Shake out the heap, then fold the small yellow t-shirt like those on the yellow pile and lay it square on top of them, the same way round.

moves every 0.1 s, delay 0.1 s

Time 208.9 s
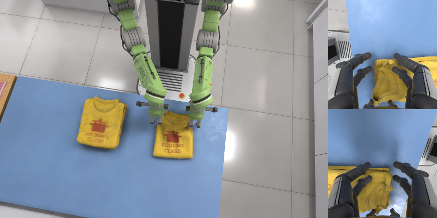C572 R492789339500600495508505600050t518467647i518533647m482533647r482467647e467740414 L536789335499600495492495400050t518533647i518467647m482467647r482533646e549742412

R500507501 L499506501
R500507501 L499506500
R500505500 L499506500
R500503500
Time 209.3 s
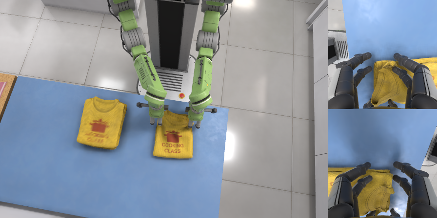C572 R492792339500600495508505600050t518467647i518533647m482533647r482467647e467741414 L536792335499600495492495400050t518533647i518467647m482467647r482533646e549743413

L500501501
hold
hold
R500501501 L500501501
R500502501 Lr500501501
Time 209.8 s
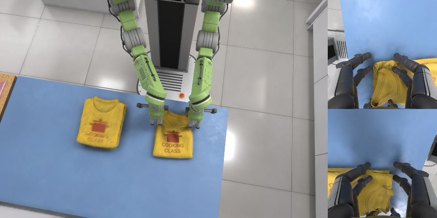C572 R492793338500600495508505600050t518467647i518533647m482533647r482467646e467741414 L536792335499600495492495400050t518533647i518467647m482467647r482533646e549744413

R500503501 L500501501
R499503500 L500502501
R499503501
Rr500500501
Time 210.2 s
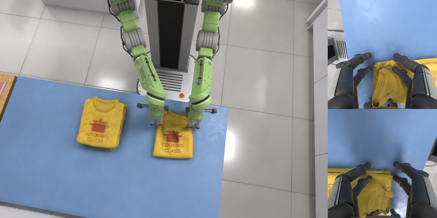C572 R492794338500600494508506600050t518467647i518533647m482533647r482467646e467742414 L536793335499600495492495400050t518533647i518467647m482467647r482533646e549744413

hold
R499503501 L500502501
hold
L500502501
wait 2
R499503501
R499504501 L500502501499500499500
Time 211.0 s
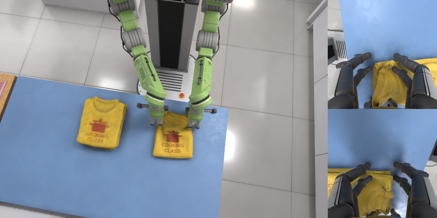C572 R492794338500600494508506599050t518467647i518533647m482533647r482467646e467742414 L536793335499600494492494400050t518533647i518467647m482467647r482533646e549744413

R499504501499500501500 L500503501497500499500
R499504502498500501500r500499501 L500503502495500499500
R500504503498500501500 L500503503494500499500r500502501
Rr500498501 L500503502495500500500
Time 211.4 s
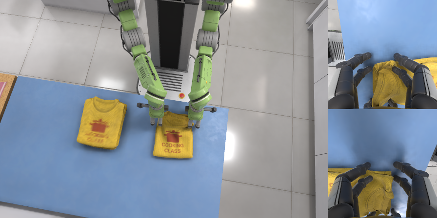C572 R492794338500600490508510599050t518467647i518532646m482533646r482468646e466743416 L536793335499599487492487401050t518533647i518467647m482467647r482532647e550746417

Lr500502501
R499503501501500501500 Lr500502501
hold
Ri500501501r500498501
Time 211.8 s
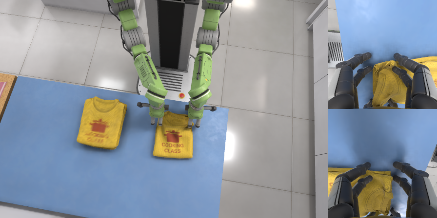C572 R492794338499600490508510599050t518467647i518532647m482533646r482467647e466743416 L536793335499599485492484402050t518533647i518467646m482467647r482533647e550746418

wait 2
Rt500505500i500495500m500495500r500505500 Lt500495500i500505500m500505500r500495500
R499503499 L500502500
R499503498t500505500i500495500m500495500r500505500 L500502499t500495500i500505500m500505500r500494500
R499503499t500505500i500495500m500495500r500505500 Lt500495500i500505500m500505500r500494500
R499503500t500505500i500495500m500495500r500504500 L500502500t500495500i500505500m500505500
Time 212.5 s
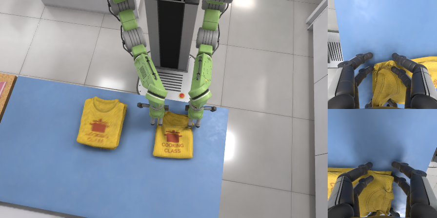C572 R492794337499600490508510599040t518472647i518528647m482528647r482471646e467743415 L536793334499599484492484402040t518528647i518472647m482472647r482529647e550746418

R499503500t500505500i500495500m500495500r500504500 Lt500495500i500505500m500505500r500495500
R499503499t500505500i500495500m500495500r500504501 L500502500t500495500i500505500m500505500r500495500
R499502499t500505500i500495500m500495500r500504501 L500502500501500499500t500495500i500505500m500505500r500495500
R499502499t500505500i500495500m500495500r500504501 Lt500495500i500505500m500505500r500495500
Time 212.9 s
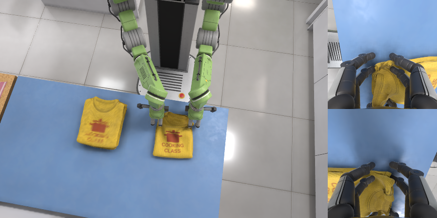C572 R492794337499600490508510599028t518478647i518522647m482523647r482474646e467742414 L536793333499599484492484402028t518521647i518478647m482477647r482526647e550746417

R499503499t500505500i500495500m500495500r500504500 L500502500t500495500i500505500m500505500r500495500
R499503499t500505500i500495500m500495500r500504500 Lt500495500i500505500m500505500r500495500
R499503499t500505500i500495500m500495500r500504500 L500503501t500495500i500505500m500505500r500495500
R499503499t500505500i500495500m500495500 L500503500t500495500i500505500m500506500r500495500
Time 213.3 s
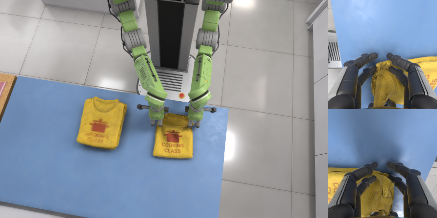C572 R492794335499600490508510599016t518485647i518516647m482518647r482478646e467742413 L536793333499599484492484402016t518515647i518483647m482482647r482524647e550746417

R499503499t500505500i500495500m500494500r500503501 Lt500495500i500505500m500506500r500495500
R499503499t500505500i500495500m500494500r500503501 L500503500t500495500i500505500m500506500r500499500
R499503499t500505500i500495500m500494500r500503501 Lt500495500i500505500m500506499r500501500
Rt500505500i500494500m500494499r500503501 Lt500495500i500505500m500507499
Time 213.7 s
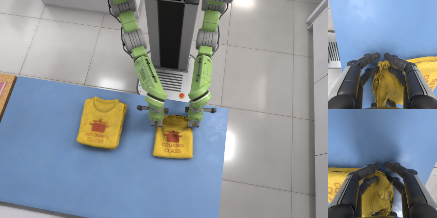C572 R492794334499600490508510599004t518491647i518511647m482513647r482482646e467742412 L536793332499599484492484402004t518509647i518489647m482486648r482522647e550746416

Rt500505500i500494500m500493499r500503501 L500502501t500495500i500505500m500507499
R499503501t500505500i500494500m500493499r500503501 Lt500495500i500505500m500507499
R499503501t500506499i500493499m500493499r500504500 L500503500t500495499i500506499m500507499
Rt500506499i500493499m500493499r500499500 Lt500495499i500507499m500507499
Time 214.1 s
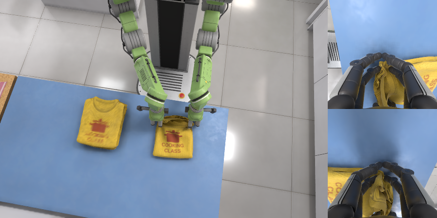C572 R492794334499600490508510599000t518495648i518507648m482509648r482484646e467742412 L536793332499599485492485401000t518505647i518492648m482491648r482524646e550746416

Rt500505499m500492499 Li500508499m500507499r500500501
R499503501m500492499 Lm500508499
R499502501t500506497i500490496m500493497r500504499 Lt500495497i500508496m500507497r500496499
Rt500514493i500479489m500483491r500516495 Lt500486493i500519490m500517491r500484495
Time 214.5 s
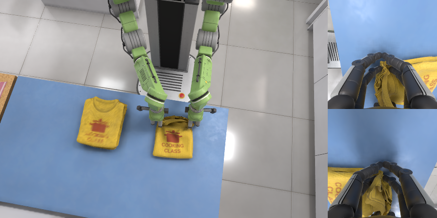C572 R492794334499600490508510599000t518495648i518507649m482506648r482482646e467742412 L536793332499599485492484402000t518505648i518493649m482494648r482525647e550746416

Rt500522487i500468480m500473482r500527488 Lt500478488i500530481m500527483r500472489
Rt500527483i500461473m500467477r500534483 Lt500473484i500537475m500531478r500466485
Lm500529480
Ri500462474m500468478 Lr500470486
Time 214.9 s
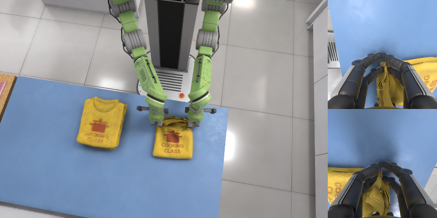C572 R492794334499600490508510599000t518497647i518506648m482504646r482485645e467742412 L536794332499599485492485401000t518502647i518493648m482500645r482519645e550746416

Rr500531484
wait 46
R499497501499500501500 L500496501500500500500
R499492500498500501500 L500491500499500500500
R500488500498500500500 L499489499498500500500
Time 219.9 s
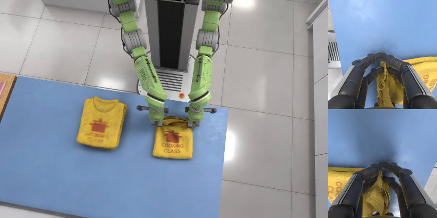C572 R492792334498599489508511599000t518497647i518506648m482504646r482485645e467742413 L536792332499599484492484402000t518502647i518493648m482500645r482519645e550746416

R500487500497499500500 L499488500498500500500
R499487500497499500500 L500487500498500500500
R499487500497500500500 L500487500498500500500
R500487500 L499488500498500500500
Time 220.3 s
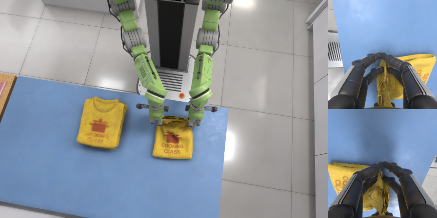C572 R492787333499599485507515599000t518497647i518506648m482504646r482485645e467741414 L536787331499598481492481402000t518502647i518493648m482500645r482519645e550745417

R500488500498500500500 L499487499498500500500
R499485497497500500500 L499485497498500500500
R499482496496500501500 L499482495498500500500
R500481495496500501500 L499481494497500500500
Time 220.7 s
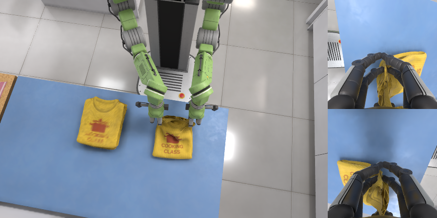C572 R492780332498598481507520598000t518497647i518506648m482504646r482485645e467739414 L536780330499598478492478403000t518502647i518493648m482500645r482519645e550743416

R500481495496500500500 L500481495497500500500
R499480495496500500500 L500480495497500500500
R499480495496500500500 L499480494497500500500
R499480495496500500500 L499481494497500500500
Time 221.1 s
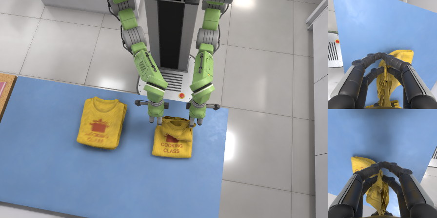C572 R491772329498597475507525596000t518497647i518506648m482503646r482485645e468737413 L535772327499596473493473404000t518502647i518493648m482500645r482519645e549741413

R499481495496500500500 L499481495497500500500
R499481495496500500500 L499480495496500500500
R500481495496500501500 L499480495496500500500
R500481495496500501500 L500481494497500501500
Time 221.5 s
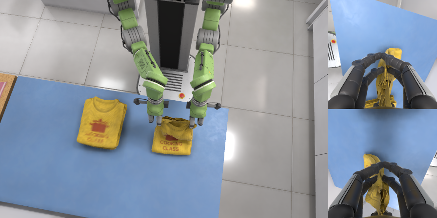C572 R491764326497595469507531595000t518497647i518506648m482503646r482485645e468735412 L535764324498595468493468405000t518502647i518493648m482500645r482519645e549738411

R500482495497500500500 L499482495497500501500
R499489498498500500500 L499489497
R499496500
L500499501
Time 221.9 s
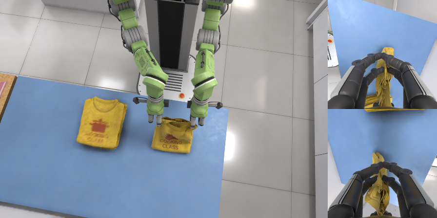C572 R491759325497594466507534594000t518497647i518506648m482503646r482485645e469734411 L535759322498594466493466406000t518502647i518493648m482500645r482519645e549737410

hold
hold
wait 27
R497492498499500500500 L498493498
R495486495 L496486494499500500500
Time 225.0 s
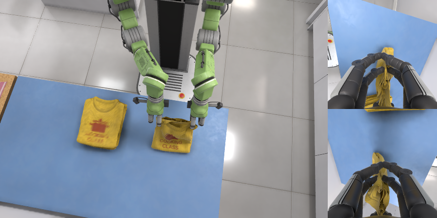C572 R491758324497594466506534594000t518497647i518506648m482503646r482485645e469733410 L535758321498594466493466406000t518502647i518493648m482500645r482519645e548736409

R495484493498501499500 L494484492498501500500
R495484493 L494483491
R494483493498500500500 L495484492498500500500
R494483493 L495483493498500500500
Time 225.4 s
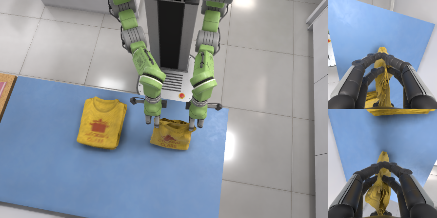C572 R488751320497593464507537593000t518497647i518506648m482503646r482485645e469730407 L533751317497593464492464407000t518502647i518493648m482500645r482519645e547733405

R495484494498501500500 L495484493
R495484494r500532483 L495484492498501500500
R494484494 L495484492
R494484493498500500500 L495484493498500500500
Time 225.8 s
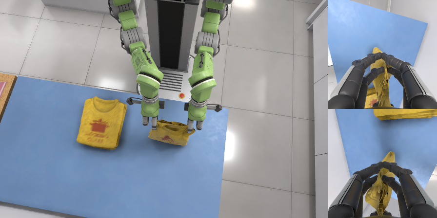C572 R486744317497593462508538592000t518497647i518506648m482503646r482485645e469726404 L530744313497592462491462408000t518502647i518493648m482500645r482519645e546729400

R492486493498501500500 L493486493
R489488494 L490488492499501501500
R488489494499501500500 L488488492499501501500
R488489493 L488489492498501500500
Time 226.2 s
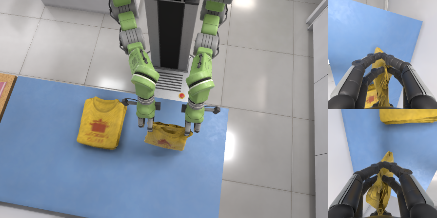C572 R482739314496592460509540591000t518497647i518506648m482503646r482485645e468723401 L526739309496592461491461408000t518502647i518493648m482500645r482519645e544725396

R488489493499501500500 L488489493
R488489494498501500500 L488489493
R488489494 L488489492499501500500
R488488493 L488489492
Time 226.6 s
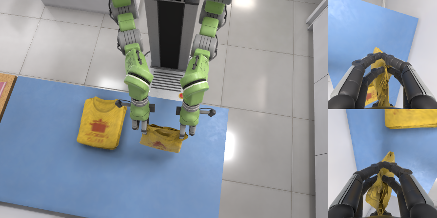C572 R477735310496591459510541591000t518497647i518506648m482503646r482485645e466721398 L521735305496591460490459409000t518502647i518493648m482500645r482519645e541721391

R489489493499500500500 L488489493498501501500
R488490494499501500500 L488489493
R488492496499501500500 L489492494
R489493497 L489494496
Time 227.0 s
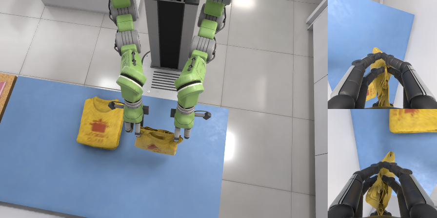C572 R472731307496591458511542590000t518497647i518506648m482503646r482485645e464718396 L516731302495591458489458410000t518502647i518493648m482500645r482519645e538718388

R489495497 L489495497
R489495497500501500500 L489494497499501500500
R489495497 L488495496
R489495498 L489495496500501500500
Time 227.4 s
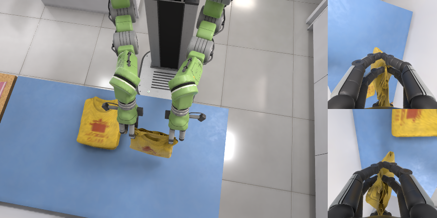C572 R467729305495591458512542590000t518497647i518506648m482503646r482485645e462716394 L511729300495591458489458410000t518502647i518493648m482500645r482519645e536716385

R489496498499501500500 L489494496
R489495497 L489495497
R489494497 L489495497
R490495498 L490495497499501500500
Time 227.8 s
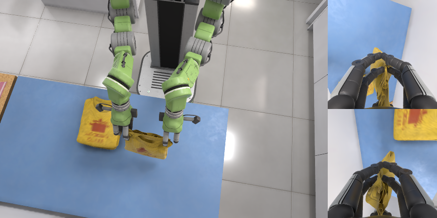C572 R462727303495591458513543590000t518497647i518506648m482503646r482485645e460715393 L506727297495591459488458410000t518502647i518493648m482500645r482519645e533713383

R493497500 L494497499
L498499501
hold
hold
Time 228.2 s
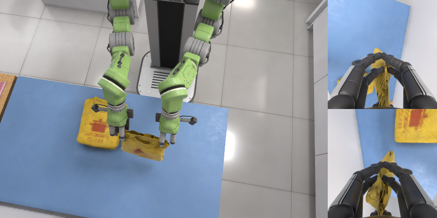C572 R460726303495591458513542590000t518497647i518506648m482503646r482485645e459715392 L504726297495591458487458410000t518502647i518493648m482500645r482519645e532713382

R501499501
hold
hold
L500499501
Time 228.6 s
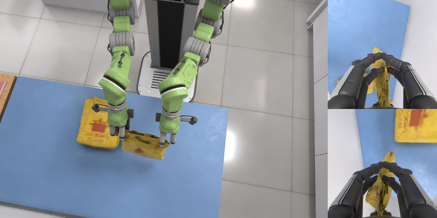C572 R460726303495591458513543590000t518497647i518506648m482503646r482485645e459715392 L504726297495591458487458410000t518502647i518493648m482500645r482519645e532713382

hold
hold
hold
hold
hold
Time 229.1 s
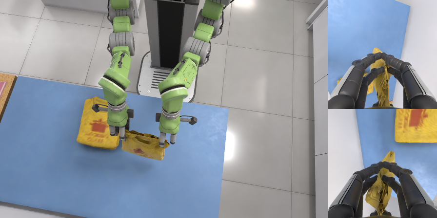C572 R460726303495590458513543590000t518497647i518506648m482503646r482485645e459715392 L504726297495591458487458410000t518502647i518493648m482500645r482519645e532713382

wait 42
B500499500
B500497500
B500497500
B500496500
B500496500
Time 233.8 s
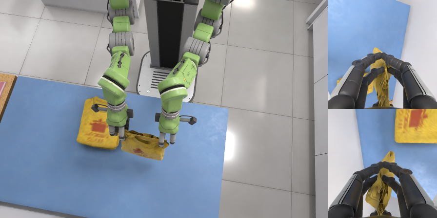C572 R459726303495590458513543590000t518497647i518506648m482503646r482485645e458715392 L503726297495591458487458410000t518502647i518493648m482500645r482519645e531713382

B500495500
B501495500
B501494500
B500493500
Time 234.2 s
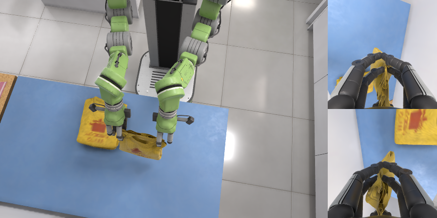C572 R457726303495590458513543590000t518497647i518506648m482503646r482485645e455715392 L501726297495591458487457410000t518502647i518493648m482500645r482519645e529713383

B500493500
B500492500
B501492500
B501491500
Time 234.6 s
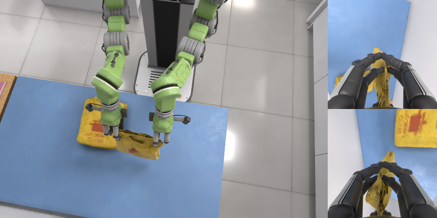C572 R454726304495590458513543590000t518497647i518506648m482503646r482485645e452715393 L498726298495591458487458410000t518502647i518493648m482500645r482519645e525713383

B500491500
B500490500
B501490500
B501490500
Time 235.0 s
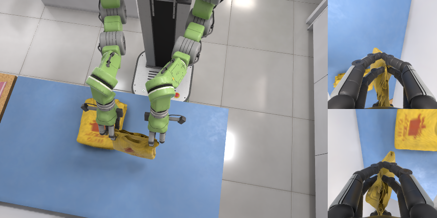C572 R450726304495590458513543590000t518497647i518506648m482503646r482485645e448715393 L494726298495591458487458410000t518502647i518493648m482500645r482519645e521713383

B500490500
B500490500
B501489500
B501489500
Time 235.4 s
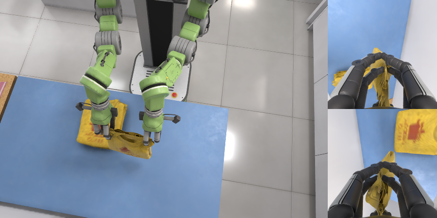C572 R445726305495590458513543590000t518497647i518506648m482503646r482485645e443715394 L489726298495591458487458410000t518502647i518493648m482500645r482519645e516713384

B501489500
B500489500
B500489500
B501490500
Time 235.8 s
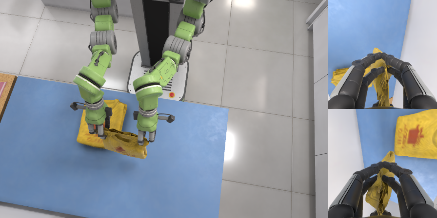C572 R440726305495591458513542590000t518497647i518506648m482503646r482485645e439715394 L484726299495591458487458410000t518502647i518493648m482500645r482519645e512713384

B501490500
B500490500
B500490500
B501490500
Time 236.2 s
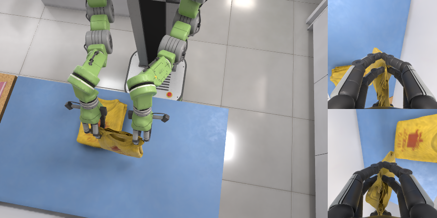C572 R436726305495591458513543590000t518497647i518506648m482503646r482485645e434715395 L480726299495591458487458410000t518502647i518493648m482500645r482519645e507713385

B501490500
B500490500
B500491500
B501492500
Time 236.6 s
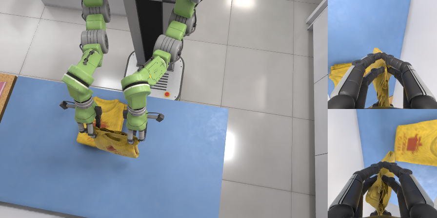C572 R431726306495591458513543590000t518497647i518506648m482503646r482485645e430715395 L475726300495591458487458410000t518502647i518493648m482500645r482519645e503713385

B501492500
B500493500
B500493500
B500494500
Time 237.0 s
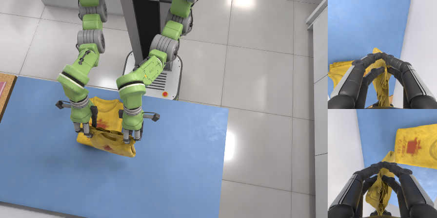C572 R428726306495591458513543590000t518497647i518506648m482503646r482485645e427715395 L472726300495591458487458410000t518502647i518493648m482500645r482519645e500713386

B501494500
B501495500
B500496500
B500496500
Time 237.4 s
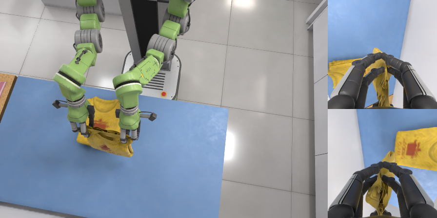C572 R426726306495590458513543590000t518497647i518506648m482503646r482485645e424715396 L470726300495591458487458410000t518502647i518493648m482500645r482519645e498713386

hold
B500498500
hold
B500499500
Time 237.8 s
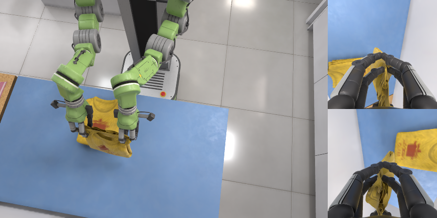C572 R424726307495590458513543590000t518497647i518506648m482503646r482485645e423715396 L468726300495591458487458410000t518502647i518493648m482500645r482519645e496713386

B500496500
B501485500
B502472500
B502462501
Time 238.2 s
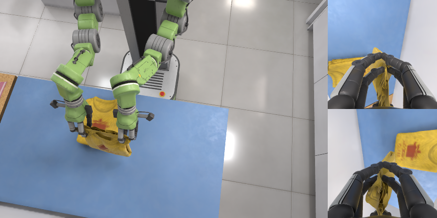C572 R422726307494590458512543590000t518497647i518506648m482503646r482485645e417715396 L466726300494591458488457410000t518502647i518493648m482500645r482519645e490713386

B502460500
B502466500
B501479500
hold
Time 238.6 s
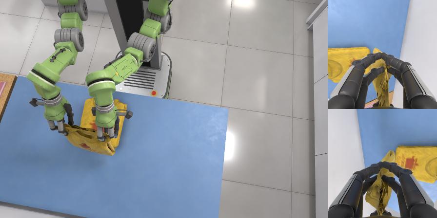C572 R402727309496590458513543590000t518497647i518506648m482503646r482485645e403715398 L446726302495591458487458410000t518502647i518493648m482500645r482519645e476713388

hold
hold
hold
hold
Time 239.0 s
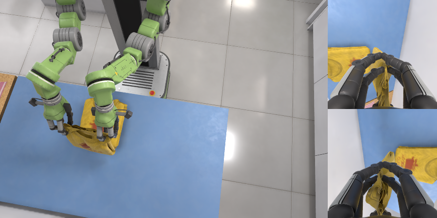C572 R407726308494590458512543590000t518497647i518506648m482503646r482485645e404715398 L451726302494591458488458410000t518502647i518493648m482500645r482519645e477713388

hold
hold
hold
hold
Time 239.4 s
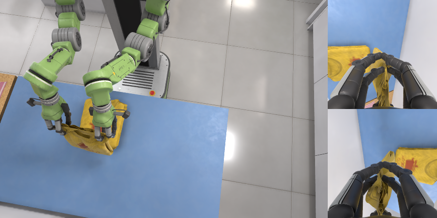C572 R403726309495590458513543590000t518497647i518506648m482503646r482485645e403715398 L447726302495591458487458410000t518502647i518493648m482500645r482519645e476713388

hold
hold
hold
hold
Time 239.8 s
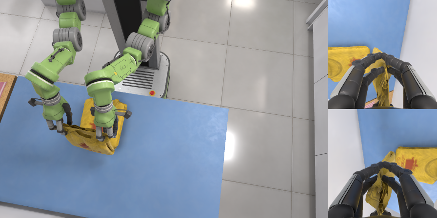C572 R405726308495590458512543590000t518497647i518506648m482503646r482485645e403715398 L449726302495591458487458410000t518502647i518493648m482500645r482519645e476713388

hold
hold
hold
hold
